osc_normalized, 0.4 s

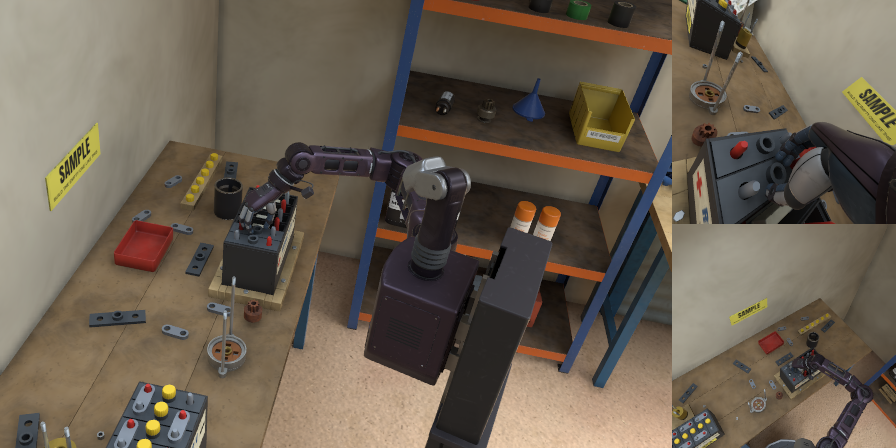R 506 -215 962, 1 1 -100, 65 76 2, 29, tips 12 18 105, 20 59 105, 6 60 105, -8 36 47, -19 36 43. Base. Camera -93 1016 2011, 25 -76 -59, -91 -40 13

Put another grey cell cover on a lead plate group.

[0.033, -0.029, 0.220, 0.003, 0.000, -0.070, 0.17, -0.001, 0.000, 0.000, 0.001, 0.022, 0.000, 0.000, 0.014, -0.001, 0.000, -0.007, 0.026, 0.005, -0.013, 0.033, 0.000, 0.000, 0.000]
